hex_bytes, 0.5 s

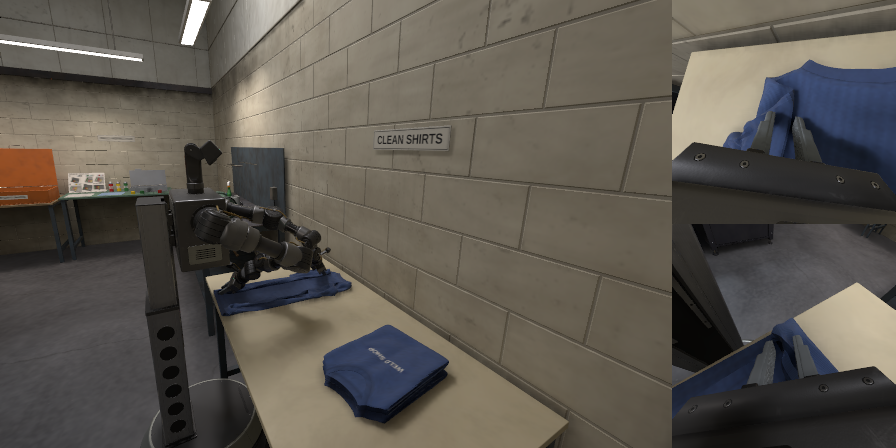R -551 693 1395, -78 59 18, -1 -31 95, 26. L -63 686 1630, 26 76 59, 44 46 -78, 26. Base. Camera 722, 0 24 97, 100 -2 0

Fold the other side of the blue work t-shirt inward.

82A8465638A3792898B6E7EE7295DD6DA768767AE9800800800
